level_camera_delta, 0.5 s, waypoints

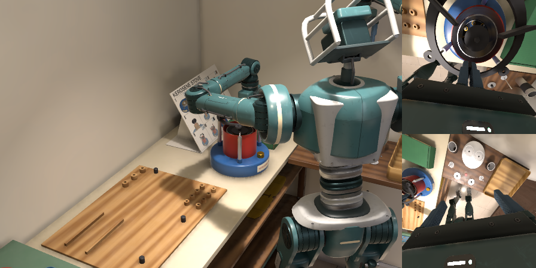R 593 584 1891, 0 100 0, 99 0 12, 110. L 168 862 1810, -1 100 -1, 55 1 84, 6. Base. Camera 1101, -1 46 89, 100 3 0

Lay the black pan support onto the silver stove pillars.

R500500499 L508511507501500500494 B500500500
